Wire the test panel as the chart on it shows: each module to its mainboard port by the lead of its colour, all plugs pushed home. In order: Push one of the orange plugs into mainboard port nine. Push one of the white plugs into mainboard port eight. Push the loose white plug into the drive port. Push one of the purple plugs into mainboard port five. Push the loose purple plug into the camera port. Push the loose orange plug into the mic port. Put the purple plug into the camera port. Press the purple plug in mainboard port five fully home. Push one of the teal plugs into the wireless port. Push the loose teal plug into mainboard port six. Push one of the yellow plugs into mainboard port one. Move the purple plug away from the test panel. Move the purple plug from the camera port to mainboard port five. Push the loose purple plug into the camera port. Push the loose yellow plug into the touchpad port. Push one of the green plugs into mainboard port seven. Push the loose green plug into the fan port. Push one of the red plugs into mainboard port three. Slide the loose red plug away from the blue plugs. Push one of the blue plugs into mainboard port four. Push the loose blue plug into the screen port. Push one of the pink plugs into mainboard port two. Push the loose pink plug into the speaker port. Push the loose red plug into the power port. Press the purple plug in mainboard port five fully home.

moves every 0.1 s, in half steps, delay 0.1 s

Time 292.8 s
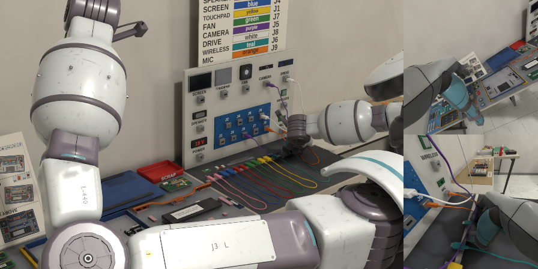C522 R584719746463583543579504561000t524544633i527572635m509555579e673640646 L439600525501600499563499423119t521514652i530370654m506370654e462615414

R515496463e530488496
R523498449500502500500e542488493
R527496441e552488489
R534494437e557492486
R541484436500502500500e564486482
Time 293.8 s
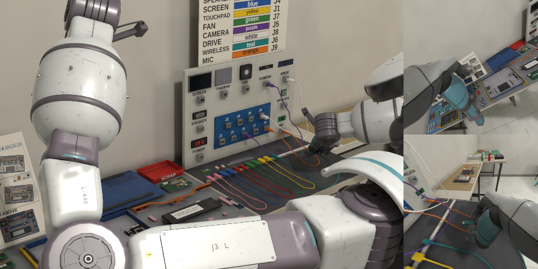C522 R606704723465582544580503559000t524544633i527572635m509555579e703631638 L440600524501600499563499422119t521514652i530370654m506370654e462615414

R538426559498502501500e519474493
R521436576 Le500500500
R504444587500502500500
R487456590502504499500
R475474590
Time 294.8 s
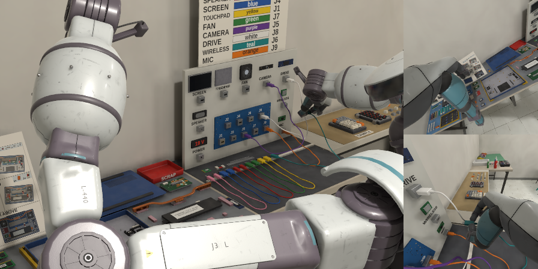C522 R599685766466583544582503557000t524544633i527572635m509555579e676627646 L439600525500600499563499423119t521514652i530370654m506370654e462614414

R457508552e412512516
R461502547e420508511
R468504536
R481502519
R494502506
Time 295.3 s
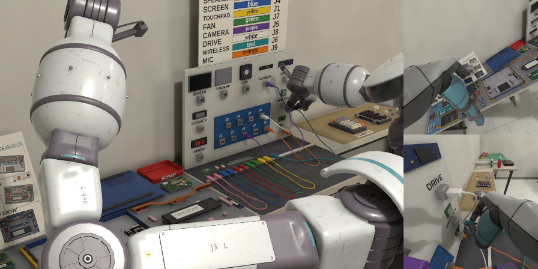C522 R590686777466583545583503556000t524544633i527572635m509555579e659629648 L439600525501600499563499422119t521514652i530370654m506370654e462615414

hold
R500502500502500499500
R497502499502502499500
R492500502502508499500
R487498506503512498500
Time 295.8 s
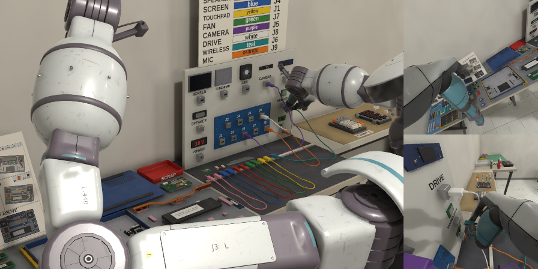C522 R589686777468582547584502554000t523544633i527572635m509555579e656629649 L440600525501600499563499422119t521514652i530370654m506370654e462615414

R485498507503508498500
R492500507
R498500504499502498500
R500500504
R500502504500500500500
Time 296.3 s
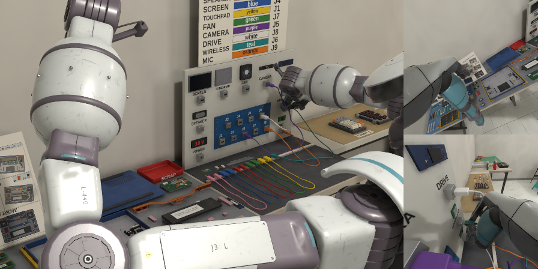C522 R588686779471582549587501550000t523544632i527572635m509555579e651630648 L440600524501600499563499422119t521514652i530370654m506370654e462615414

hold
R499504503
R499504503
R499504503
R499504503
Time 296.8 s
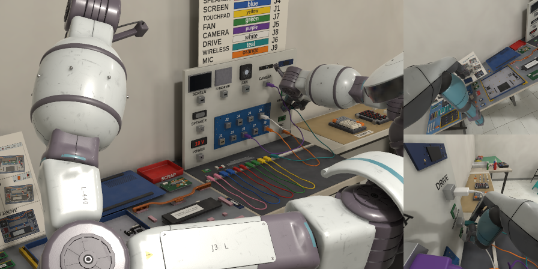C522 R588686779471582549586501550000t523544632i527572635m509555579e651630648 L439600524501600499563499422119t521514652i530370654m506370654e462615414

R500506504
hold
hold
R498500504
R497500502
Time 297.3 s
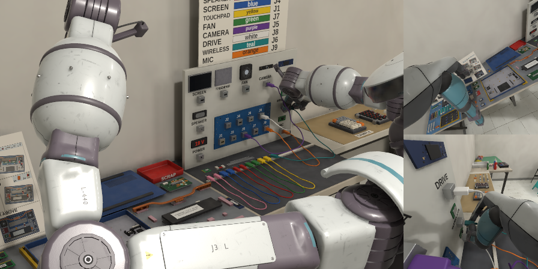C522 R588687779471582549586500550000t523544632i527572635m509555579e650630648 L439600524501600499563499422119t521514652i530370654m506370654e462615414

R494500501
R493500504
R492500507
hold
hold
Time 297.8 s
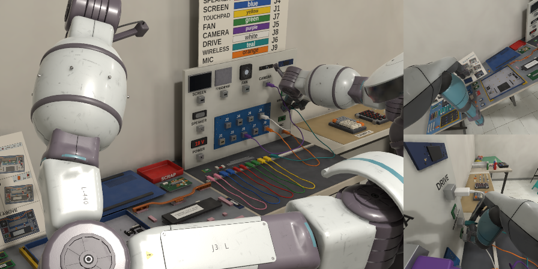C522 R588686780471582549587501550000t522545632i527572635m509555579e649630648 L440600524501600499563499422119t521514652i530370654m506370654e462615414

hold
Rt505517492i504483491m500501500
R495504503498500501500t505518491i504482490
R494504506498496501500i504481489
R495504508498492501500
R494504509500494507500
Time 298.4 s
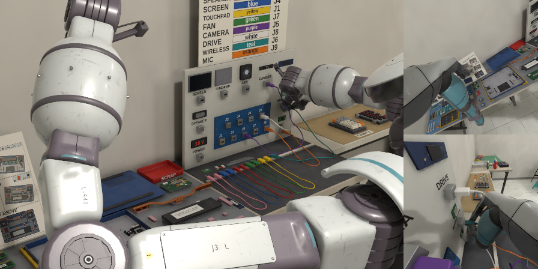C522 R588686780470582549586501551000t522545632i527572635m509556579e650631648 L440600524501600499563499422119t521514652i530370654m506370654e462615414

R491506508501498513500
R490506506500508512500t505519491
R487504506499516503500
R484500508497512483500
R484498508497504472500
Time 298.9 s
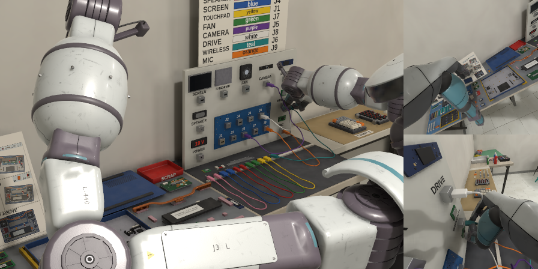C522 R587687780466579551588507548000t521545632i527572635m509556579e650632648 L440600524500600499563499422119t521514652i530370654m506370654e462615414

R486500511498496485500
R489504513500492504500e497494502
R491506512501494509500
hold
hold
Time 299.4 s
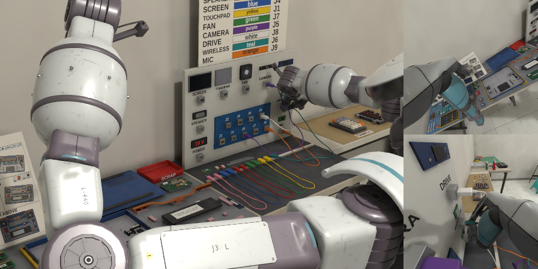C522 R587686780471582550587501549000t520546632i527572636m509556579e646630648 L440600524500600500563499422119t521514652i530370654m506370654e462615414

hold
R492504507501496502500
R496506505503492505500
R497506507502488503500
R495504508499488503500
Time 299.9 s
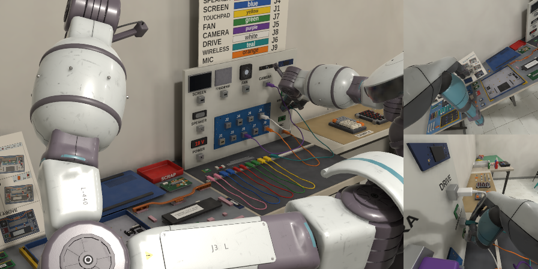C522 R587686781468581550586502551000t521546632i527572635m509556579e649630648 L439600524501600499563499423119t521514652i530370654m506370654e462615414

R494506509500492507500
R491508508501498513500
R488506507500508512500
R486506508499514503500
R486504508498506492500
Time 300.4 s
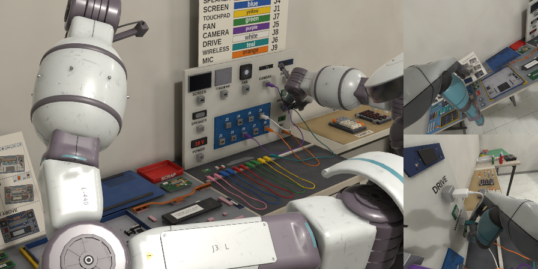C522 R586687781462577550585508552000t520545632i527572635m509556579e651631648 L440600524500600500563499422119t521514652i530370654m506370654e462615414

R488502512496496486500
R488502512498494489500
hold
R490504511
hold
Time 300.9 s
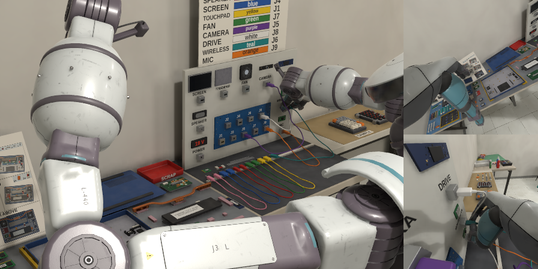C522 R586686781467580550585502552000t520546632i527572635m509556579e649631648 L440600524500600500563499422119t521514652i530370654m506370654e462615414

Ri504481489
R494504506t506512494i503486492m500499503
R498502501t505502499i501496497m500500507
R498502501t504495501i500504499m500497510
R497500499t503494501i499505500m500499510
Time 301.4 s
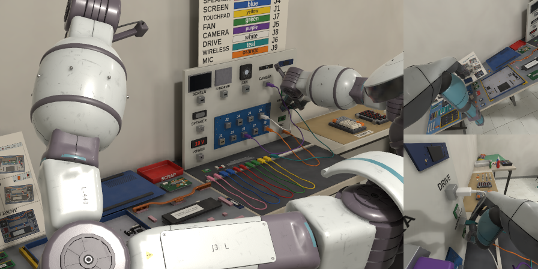C522 R587686781467580550585502553000t522544632i527572635m509555584e650631648 L440600524501600499563499423119t521514652i530370654m506370654e462615414

R503498493t502495502i499505501m499500507
R511494484i499504501
R524486474t500498501i499504501
R529480466i500501500e565480496
R530482465500494500500e571478494
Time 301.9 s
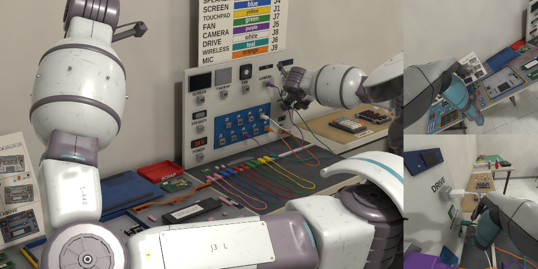C522 R590685777467580550585502553009t525538634i526580636m508554593e657630649 L439600525501600499563499422119t521514652i530370654m506370654e462615414

R528490465499488498500
R532494460499486498500
R536492455499484498500t500503500i500498500
R539490448497484499500t500506499i501495500
R539490441497484499500i500495500
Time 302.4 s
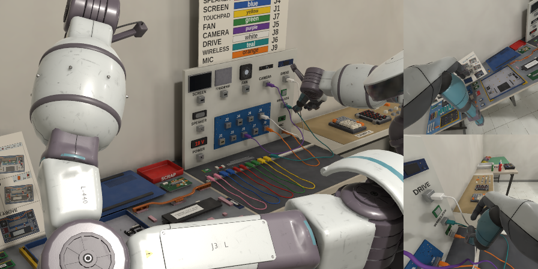C522 R599681764463581546578501563005t524540634i527577635m508554593e683626645 L439600525501600499563499422119t521514652i530370654m506370654e462614414

R538492432499484498500i500495500e589492474
R533496424499486498500i500495500e586488469
R522502417499486498500t500502500i501495500
R510506412498484501500t500502501i501495500
R498524408497484499500t500503500i501495500
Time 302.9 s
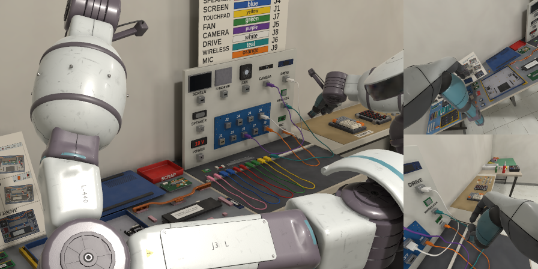C522 R606680745459581541570499571000t524544633i527570636m508554593e702625638 L439600524501600499563499422119t521514652i530370654m506370654e462614414

R487528410499484498500t499504500i500496500
R478538413499484498500t500504500
R472544416497484499500t500504500e523502488
R465556423497484499500t500500499i500498499 Le498506504
R461562432499486498500t500502498i501495498m500500499
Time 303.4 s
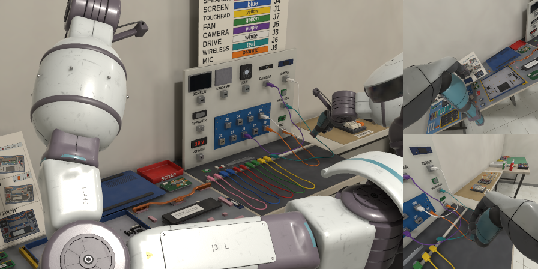C522 R602690720454582535559499581000t524549634i528566636m508554593e713627633 L440601524501600499563499422119t521514652i530370654m506370654e462615414

R457568449499486498500t500501499i500497499m501500496
R456580466499486498500i500498499
R451576497m500500496
R451568523498496501500m500500497
R454552547m500500497
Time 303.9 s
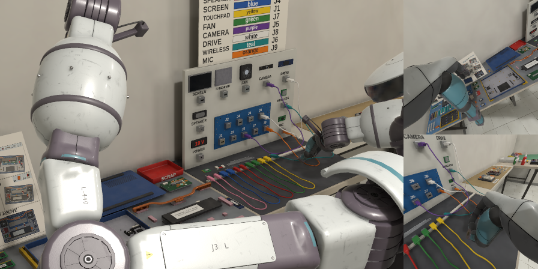C522 R588711713452582530550498586000t524548633i528565636m509554587e704633637 L440600524501600499563499423119t521514652i530370654m506370654e462615414

R460534562500500500500
R466520567t501498500i500503500m500500501e445508522
R470508567t500492500i499510500m500499504e444506520
R476500564t500488502i498515500m500500507e451506516
R480498559t500490501e459502513
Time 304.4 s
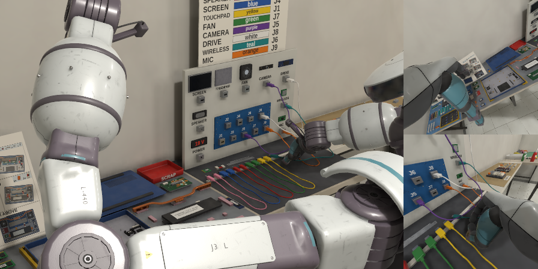C522 R579717730452583529550499587002t524541634i527574635m509554590e689636643 L439600525501600499563499422119t521514652i530370654m506370654e462615414

R482496551t500494500e461502512
R484492543t500498499
R492492526
hold
hold
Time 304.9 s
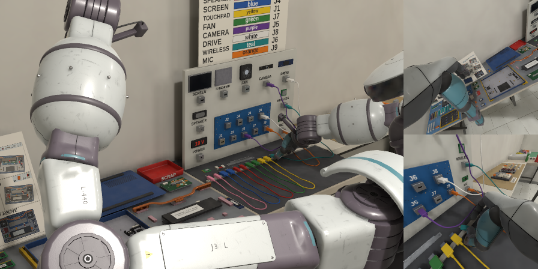C522 R575716739452583529550499587011t524536633i526580636m509554593e682637644 L439600525501600499563499422119t521514652i530370654m506370654e462615414

hold
hold
hold
R487504501500486500500
R478508502498474501500
R481512504499472503500
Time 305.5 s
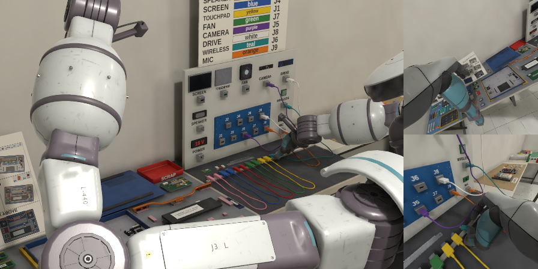C522 R573717739450583526544499590011t524536633i526580636m509554593e682637644 L439600524501600499563499422119t521514652i530370654m506370654e462615414

R487512506501476502500
R495510503500486500500
R499506503500496500500t500501500i500499500
R505504504500508500500t500503499i500497499m500500499e494498501
R508502505500518500500t500502500i500498500m499500500e488498503
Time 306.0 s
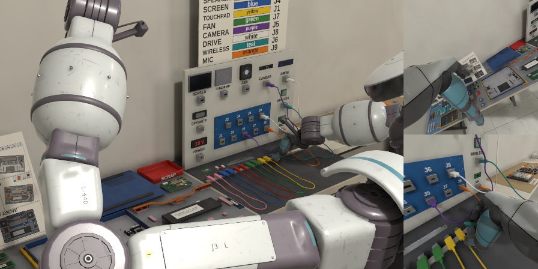C522 R571719739447582518531499595011t524536633i526580636m509554593e683638644 L439600525501600499563499422119t521514652i530370654m506370654e462615414

R503500501500520500500t500504500i501496500
R498502497500518500500i501495500m500500501
R497502495500514500500t500503500i501495500
R498502497500508500500t500503500i500495500
Rt500503500i500495500
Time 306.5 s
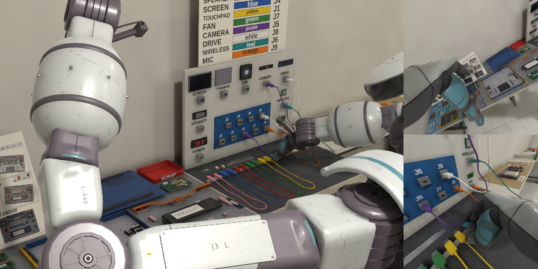C522 R572719740450582527546499589004t524540633i527574635m508554593e680638645 L439600524501600499563499423119t521514652i530370654m506370654e462615414

Rt500499500i500499500
Rt500502499i500497499m500500499
Rt500505498i501494497m500500496
Rt501507497i502493496
Ri501494497m500500496
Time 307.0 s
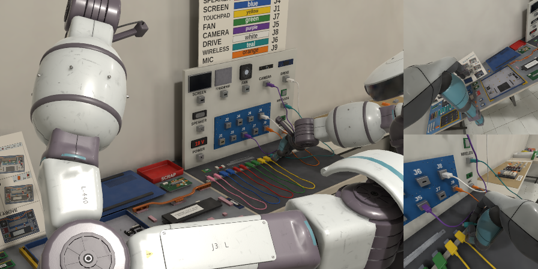C522 R572719740450582527547499588001t524541633i527571635m509554592e679638645 L439600524501600499563499422119t521514652i530370654m506370654e462615414

Rm500500496
Rm500500496
R501500502m500500496
Rm500500496
hold
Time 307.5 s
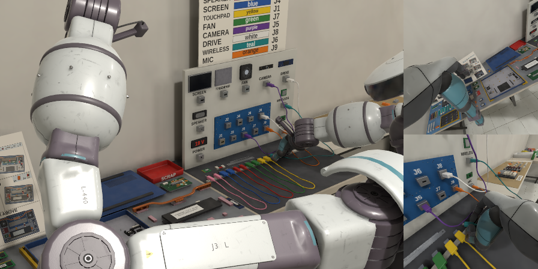C522 R572720740450582527547499588000t525542633i527570635m509554585e679638645 L439600524501600499563499422119t521514652i530370654m506370654e462615414

Rm500500496
hold
hold
R500498500t500507497i501494497m500501498
R500496500500502500500i501493497
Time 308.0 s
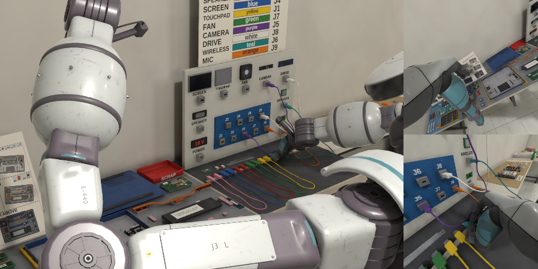C522 R572719740450582527547499588000t525542633i527570635m509555580e679638645 L439600524501600499563499422119t521514652i530370654m506370654e462615414

R503494501500508500500m500501499
R507498500500516500500
R509500499500524500500
R511500498500528500500e480500505
R512498500500530500500e475500506
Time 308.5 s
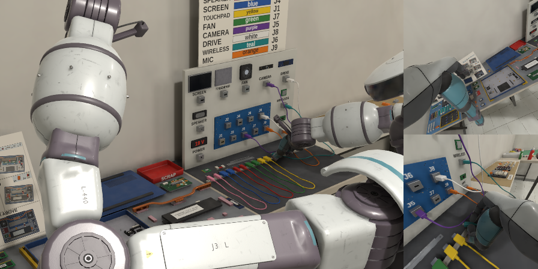C522 R574719740455582535561500579001t524542633i527570635m509556579e677639645 L439600524501600499563499423119t521514652i530370654m506370654e462615414

R512500500500532500500e473504505
R512500500500532500500e468504505
R512502500499530498500
R509500499499526498500
R507504500500520500500
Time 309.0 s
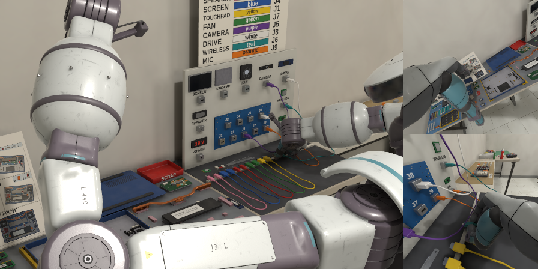C522 R578719740465582545579500562001t524542633i527570635m509556579e671640646 L439600525501600499563499422119t521514652i530370654m506370654e462615414

R500504504502512499500
R496506505
R498504504t500506498i501496498m500499503
Rt500502499i500501499m500500507
Rt500499500i500505500m500497510
